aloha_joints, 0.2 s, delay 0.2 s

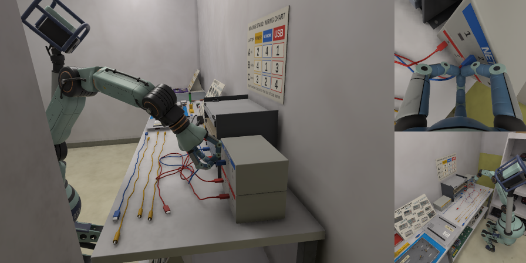R joints 35 25 68 35 49 15, 633 -314 127, 57 -1 -82, 35 -90 25, 3, tips 0 -10 132, 9 5 130, -7 6 132. Torso joints 48. Base. Camera 535 -974 448, 8 95 -31, 99 -10 -6
[0.618, 0.435, 1.194, 0.605, 0.860, 0.258, 0.02, 0.000, -0.010, 0.132, 0.009, 0.005, 0.130, -0.007, 0.006, 0.132, 0.048, 0.000, 0.000, 0.000]

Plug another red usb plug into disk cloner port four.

[0.642, 0.321, 1.333, 0.501, 0.858, 0.455, 0.19, 0.000, -0.022, 0.133, 0.018, 0.011, 0.133, -0.019, 0.011, 0.133, 0.048, 0.000, 0.000, 0.000]
